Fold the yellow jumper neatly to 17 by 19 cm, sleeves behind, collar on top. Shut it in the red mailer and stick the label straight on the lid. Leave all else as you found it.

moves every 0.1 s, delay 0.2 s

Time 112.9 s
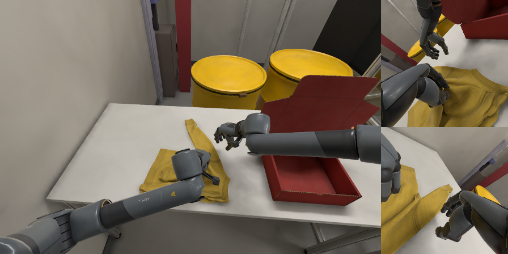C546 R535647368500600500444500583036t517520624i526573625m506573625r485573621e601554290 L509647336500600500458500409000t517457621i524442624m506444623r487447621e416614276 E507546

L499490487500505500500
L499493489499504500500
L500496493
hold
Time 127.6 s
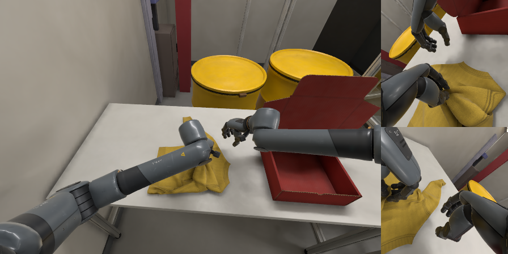C546 R542642369500600500452500588036t517520624i526574625m506573625r485573621e605552286 L511649352489598482450479416000t516458622i524443624m506444623r487447621e428607293 E507546

R505500498 L504508511497500502500
R505500498500501500500 L503508510497500502500
R505499499500502500500 L503508509498500501500
R505499499 L503509507498500501500
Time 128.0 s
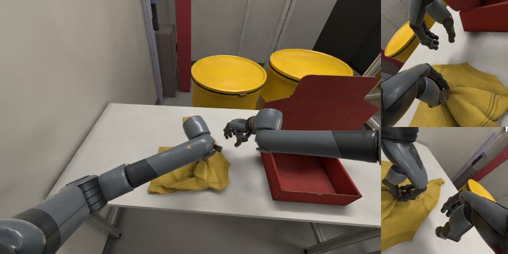C546 R545642369500600500453500588036t517520624i526574625m506573625r485573621e606552284 L513652357487597478451474417000t516458622i524443624m506444623r487447621e433605296 E507546

R504499498 L502508506498500501500
R503500498500501499500 L502507505498500501500
R503500499 L502505504499500501500
L501503502
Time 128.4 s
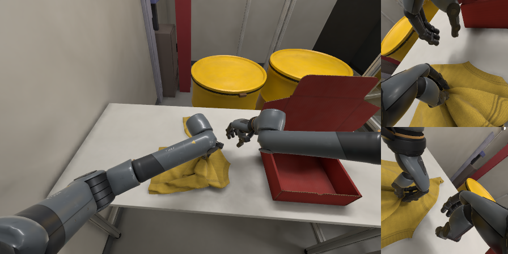C546 R547641368500600500455500589036t517520624i526574625m506573625r485573621e607552283 L514656360485596474451470418000t516458622i524443624m506444623r487447621e437604298 E507546

hold
hold
hold
hold
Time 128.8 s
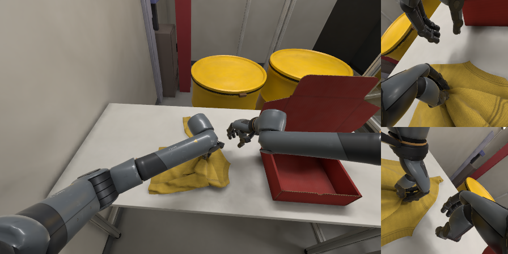C546 R547641368501600500456500590036t517520624i526574625m506573625r485573621e608552283 L514657360485595474452470418000t516458622i524443624m506444623r487447621e438604298 E507546

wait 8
Rt500499500m500501500r500501500
Lt502494498i500506498m500501500r500499500
Ri500501500m500502500r500502500 Lt501503501i500500499m500498501r500495500
Rt500499500r500501500 Lt501508501i500497500m500495501r499492500
Lt501509502i500496500m500495501
Lt500508502
Rt500499500i500501500m500501500r500501500 Lt500505501i500496501m500497501r500497500
